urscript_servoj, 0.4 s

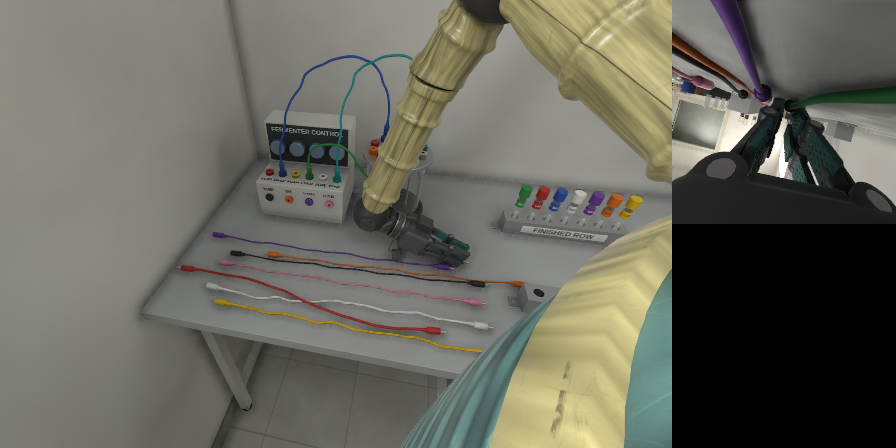R joints 112 0 13 101 -56 -84 -2, 580 -289 31, -46 -81 -37, 87 -49 0, 12. Torso joints 662. Base. Camera 134 133 602, 73 -20 -66, -27 -96 -1
servoj([1.9547, -0.0059, 0.2280, 1.7681, -0.9752, -1.4685, -0.0435])
rq_move(227)
set_torso([0.662])
set_base([0.000, 0.000, 0.0000])

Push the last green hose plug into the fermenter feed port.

servoj([2.1139, -0.0105, 0.2707, 1.9391, -0.9632, -1.3970, 0.1009])
rq_move(239)
set_base([0.000, 0.000, 0.0002])
